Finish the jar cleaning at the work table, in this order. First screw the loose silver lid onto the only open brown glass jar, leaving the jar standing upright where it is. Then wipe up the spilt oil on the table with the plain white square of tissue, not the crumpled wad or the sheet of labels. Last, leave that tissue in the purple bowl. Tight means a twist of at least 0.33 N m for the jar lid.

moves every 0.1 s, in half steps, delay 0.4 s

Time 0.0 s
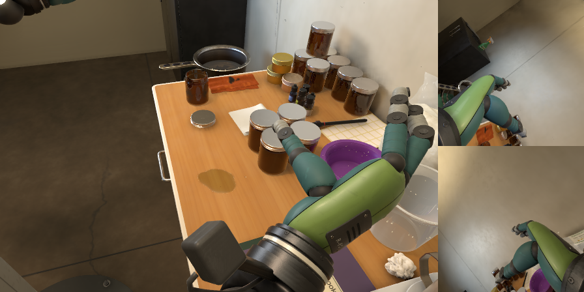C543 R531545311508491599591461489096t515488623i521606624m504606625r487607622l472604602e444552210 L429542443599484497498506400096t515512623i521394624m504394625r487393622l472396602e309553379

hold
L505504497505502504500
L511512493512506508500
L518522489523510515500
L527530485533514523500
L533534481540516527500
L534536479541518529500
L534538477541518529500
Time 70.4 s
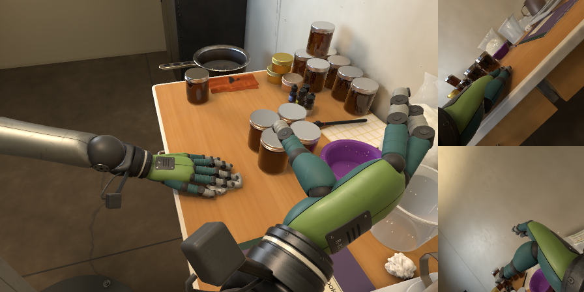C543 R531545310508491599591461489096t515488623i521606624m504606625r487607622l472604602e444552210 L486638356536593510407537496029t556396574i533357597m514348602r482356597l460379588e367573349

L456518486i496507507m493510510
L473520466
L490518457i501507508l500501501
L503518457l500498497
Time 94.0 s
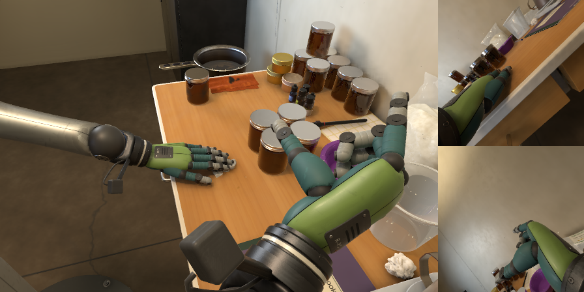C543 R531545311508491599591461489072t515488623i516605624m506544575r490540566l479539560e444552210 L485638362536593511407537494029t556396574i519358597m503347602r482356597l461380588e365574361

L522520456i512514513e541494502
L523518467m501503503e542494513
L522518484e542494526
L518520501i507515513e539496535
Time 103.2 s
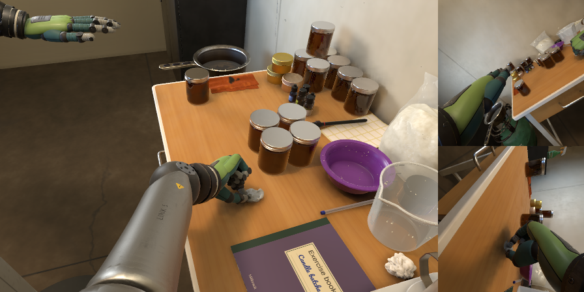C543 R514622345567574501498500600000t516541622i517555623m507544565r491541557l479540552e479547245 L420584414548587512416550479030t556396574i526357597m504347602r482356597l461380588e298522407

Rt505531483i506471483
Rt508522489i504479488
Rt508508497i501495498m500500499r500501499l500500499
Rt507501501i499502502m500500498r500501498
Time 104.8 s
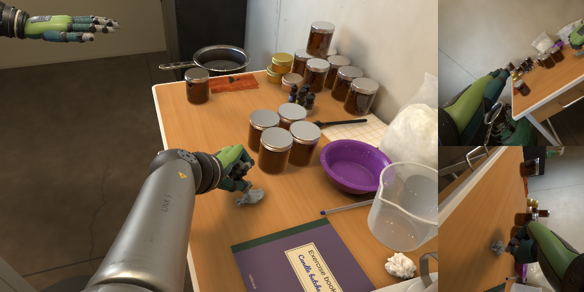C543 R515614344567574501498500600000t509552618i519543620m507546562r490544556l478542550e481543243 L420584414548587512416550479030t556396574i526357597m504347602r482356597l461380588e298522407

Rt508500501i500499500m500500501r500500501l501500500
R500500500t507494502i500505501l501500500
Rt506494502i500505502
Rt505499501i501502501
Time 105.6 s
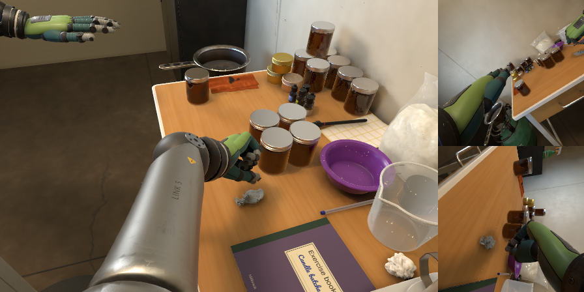C543 R518607344567575501498501600000t508548621i518546624m506543573r490541565l479539559e484539241 L420584414548587512416550479030t556396574i526357597m504347602r482356597l461380588e298522407

Rt503458499i506546497m500554537r500500501
Rt504472497m501544516l500500501
Rt503486498i502512497m501522502
Rt501493498i500505498m501513499
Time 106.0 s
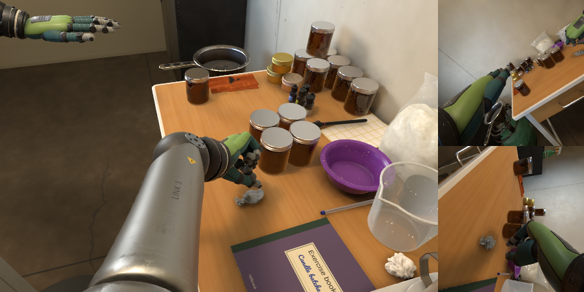C543 R518607344567574501498501600018t511526626i520569629m505548599r490541565l479539559e484539241 L420584414548587512416550479030t556396574i526357597m504347602r482356597l461380588e298522407

hold
R498500499499498502500t500506501i499494501m500493500
R497504497500492508500t501513501i499487501m500487500
R495506496500488515500t501514501i499484501m500487500
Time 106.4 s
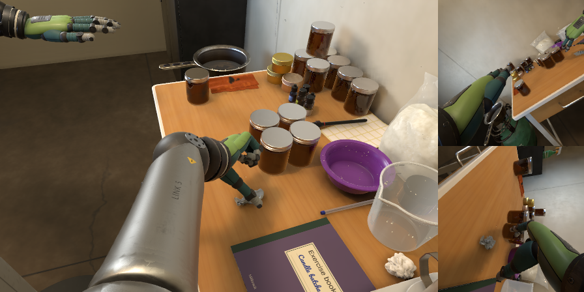C543 R518607344567574501498501600096t514489623i525605625m506600625r490541566l479539560e484539241 L420584414548587512416550479030t556396574i526357597m504347602r482356597l461380588e298522407

R495508496499486518500t501511500i500487500m500489500
R495510494498486520500t500509500i500495500m500495500
R495508494498486520500t500504500i500495500m500495500
R493508496500486521500i500499500m500499500
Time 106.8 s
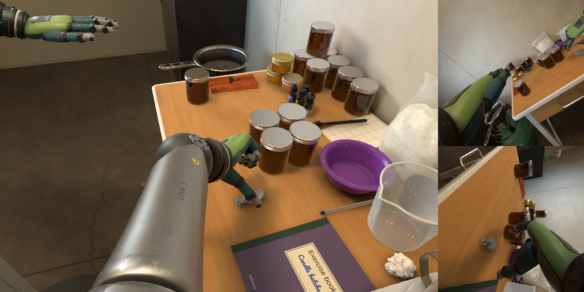C543 R517608343563577503494501600083t515497624i524596625m506595625r490541566l479539560e485538240 L420584414548587512416550479030t556396574i526357597m504347602r482356597l461380588e298522407

R493508496500486519500t501510500i500494500m500495500r500500499l500500499
R495508496499486518500t500501500i500498500m500498500
R495508496498486520500t500508500i500495500m500495500
R497512497499486518500t500498500i500501500m500499500
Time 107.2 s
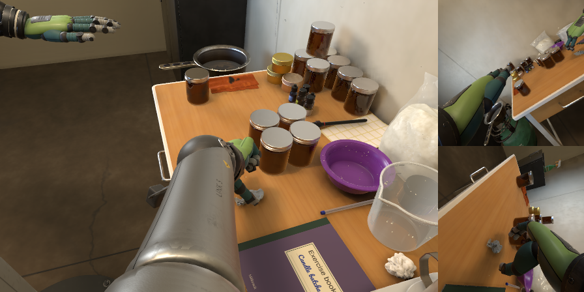C543 R515610343551586508483500599065t515507624i524586625m506587625r490541566l479539560e490530240 L420584414548587512416550479030t556396574i526357597m504347602r482356597l461380588e298522407

R502520499500490513500t500499500i500501500r500500501l500500501
R506526502500494508500i500501500
R507528504
R509526505
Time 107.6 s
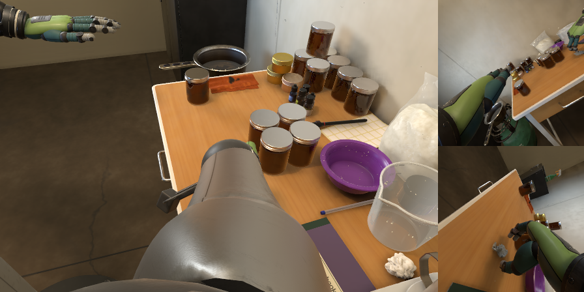C543 R513613342537592513473498596055t515513624i524582625m506583625r490541566l479539559e497520245 L420584414548587512416550479030t556396574i526357597m504347602r482356597l461380588e298522407

R508526502
R505520504
R501510502
hold
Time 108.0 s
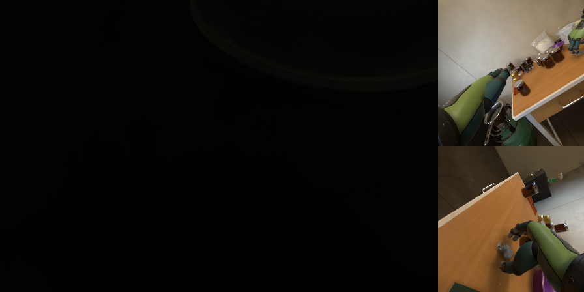C543 R514618343532594514469497595057t515511624i524583625m506583625r490541566l478539560e501513255 L420584414548587512416550479030t556396574i526357597m504347602r482356597l461380588e298522407

hold
Rt500502500i500498500m500498500
R502502501t500504500r500500499l501500499
R504504501t500509499i500495500m500496499r500500498l501501498
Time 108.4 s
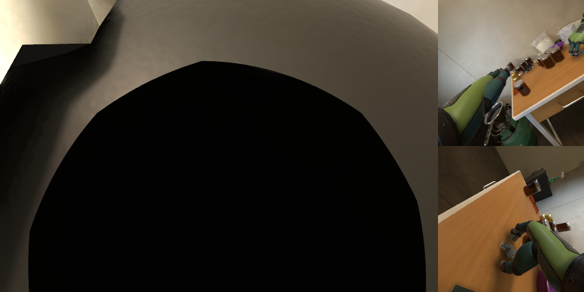C543 R515621343532594514469496595057t515511624i524583625m506583625r490541566l478539560e500515258 L420584414548587512416550479030t556396574i526357597m504347602r482356597l461380588e298522407

R506502502t501515499i499492500m500494499r500500497l501500497
R506502502t501514498i499491500m500493499r500500497
Rt501511498i500491499m500493499r500500497l501500497
Rt500509498i500491499m500493499r500500497
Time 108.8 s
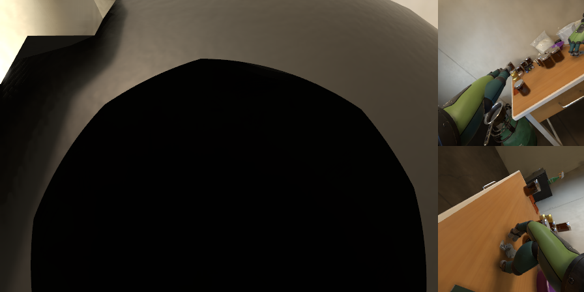C543 R515621344532594514469496595054t515513624i524582625m506581625r490541566l479539560e500515258 L420584414548587512416550479030t556396574i526357597m504347602r482356597l461380588e298522407

R500500500500500500500t500507499i500492499m500494499r500500497l500500498
Rt500505500i500494500m500495500r500500497l500500498
Rt500505500i500495500m500495500l500500498
Rt500504499i500496499m500495500r500501497l500501498
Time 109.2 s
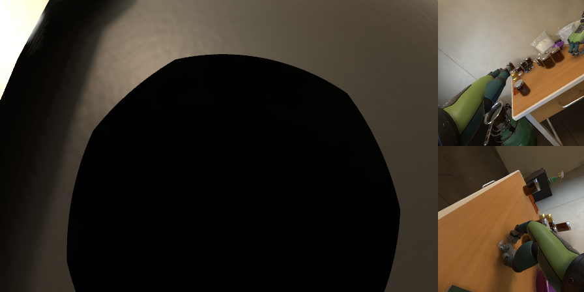C543 R516621344532594514469496595030t516528622i523574625m506573624r490540562l479539556e501514260 L420584414548587512416550479030t556396574i526357597m504347602r482356597l461380588e298522407

Rt500505499i500495499m500495500l500501498
Rt499485503i501508501m500507502r500500507l500500506
Ri501509502l500499507
hold
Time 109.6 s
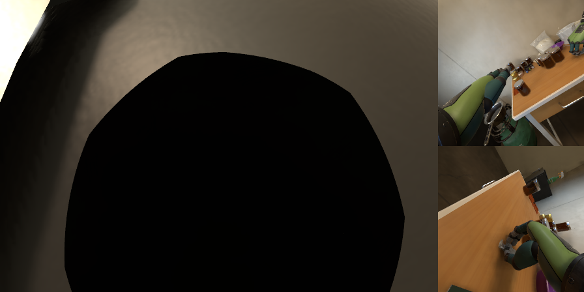C543 R516621344532594514469496595016t516535622i523566625m506567623r490540559l479539553e501514260 L420584414548587512416550479030t556396574i526357597m504347602r482356597l461380588e298522407

hold
Ri500503500
R500502500t500505500i500501500m500499500
Rt500510498i500497499m500497499r500500499l500500499
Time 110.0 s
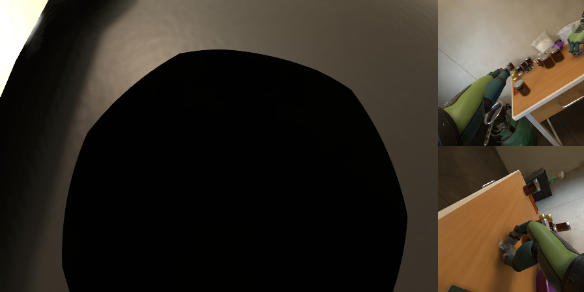C543 R516621344532594514469496595032t515524624i524570625m506571625r490540565l479539558e501514260 L420584414548587512416550479030t556396574i526357597m504347602r482356597l461380588e298522407

R500504500t501516496i499493499m500494498r500500497l501500498
Rt502520494i499490498m500491497l501500497
R501504498t501514496r500500497
Rt499488503i501503501m500502502r500500502l500500502
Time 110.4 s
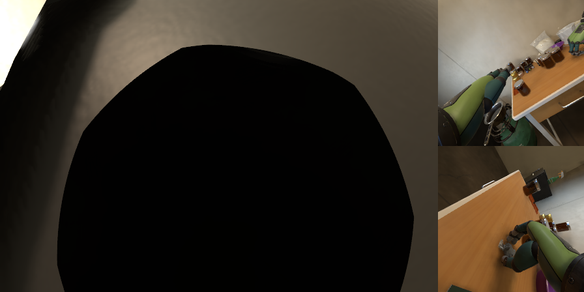C543 R516621344532594514469496595033t515524625i524572625m506572625r490540566l478539559e501514260 L420584414548587512416550479030t556396574i526357597m504347602r482356597l461380588e298522407

Rt498486505r500500503
R500504500t499495502i501502501m500501501r500500502l500500502
Rt501511497i500498500m500494498r500500498l500501498
Rt502515496i500497500m500492498l501500497
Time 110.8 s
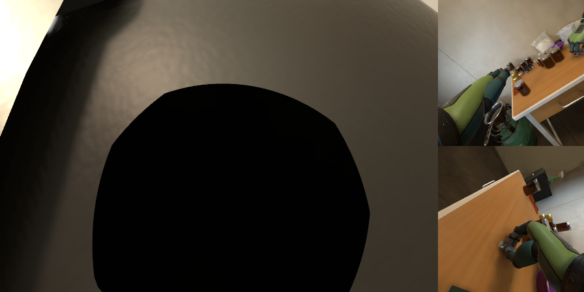C543 R516622344532594514469496595005t517543620i523563623m506563622r490540562l479539557e501514260 L420584414548587512416550479030t556396574i526357597m504347602r482356597l461380588e298522407

Rt501514496i500495500m500493498r500500497l501500497
Rt501509497i500495499m500495499r500500497l501501498
Rt500507498i499494499m500496499l500500498
Ri499495499m500496499r500500497l500500498
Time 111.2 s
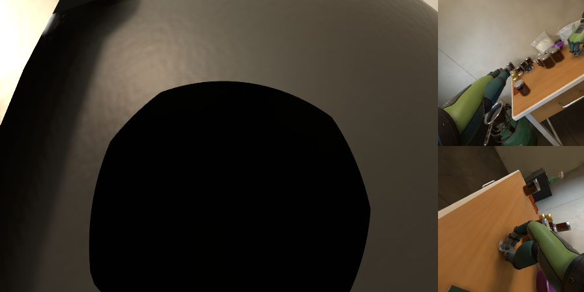C543 R516622344532594514469496595010t516537622i523562624m506563624r490540564l479539558e501514260 L420584414548587512416550479030t556396574i526357597m504347602r482356597l461380588e298522407

Rt500504499i499495499l500500498
Rt501505498m500497499r500501497l500501498
Rt501506498i500494499l500501498
R501504496m500497500
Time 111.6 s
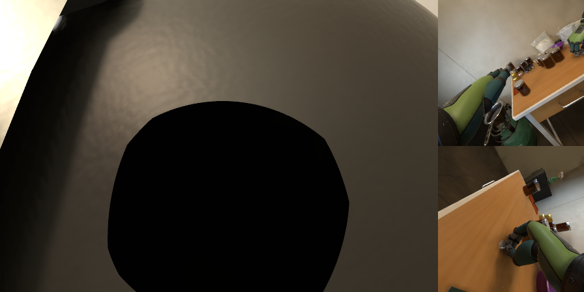C543 R516622345531594515469496595000t516547619i523559624m506557622r490540561l479540555e501515260 L420584414548587512416550479030t556396574i526357597m504347602r482356597l461380588e298522407

Rt501506498r499501498l500501499
Rt501506498i499495498m500496499l500501499
Ri499495499r499501499
Ri499494498m500496498r500502499
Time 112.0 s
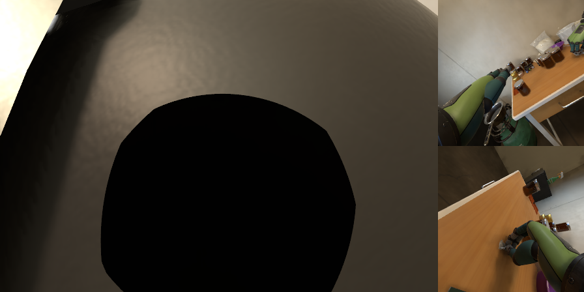C543 R516621345531594515469496595000t516548620i523558624m506555622r491541558l479540552e501515260 L420584414548587512416550479030t556396574i526357597m504347602r482356597l461380588e298522407

Rt501507497
Rm499495498
hold
R500500500500500500500
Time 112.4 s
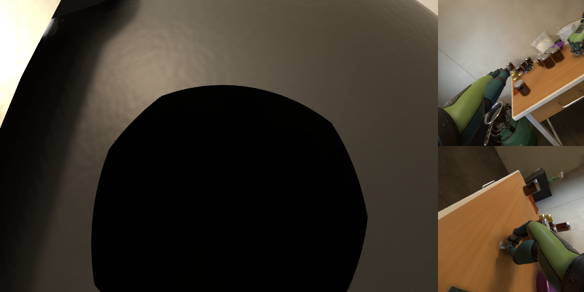C543 R516621344531594515469496595000t516549620i523556624m506555623r490542556l478542551e501515260 L420584414548587512416550479030t556396574i526357597m504347602r482356597l461380588e298522407

R500492500
R500484500
R502474501t501503499i500496499m500499500
R500470500t500497502i500499500m501502502
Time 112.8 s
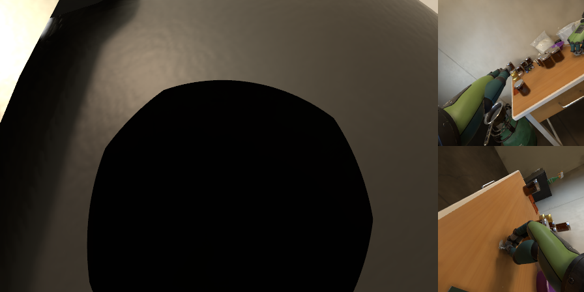C543 R516621344531594514469496595000t516549620i523556624m506554623r490543556l478542551e501515260 L420584414548587512416550479030t556396574i526357597m504347602r482356597l461380588e298522407

R500470500
R500474500t500499501i499498499m500501500
R499482502t500502499i499496499m500499499
Rt499494504i500498501m500499502r500497510l501497509
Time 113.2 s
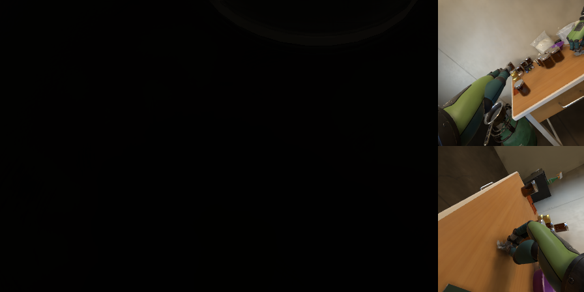C543 R516617344532594515469496595000t515549620i523556624m505552622r490543556l478542551e501512258 L420584414548587512416550479030t556396574i526357597m504347602r482356597l461380588e298522407

Rt499495503
Ri500496500m500498501
R500500500500502500500t499492501i500500499m500503500r500500502l500500501
R499500502501512502500t499488501i500507500m500509500r500500501l500501500
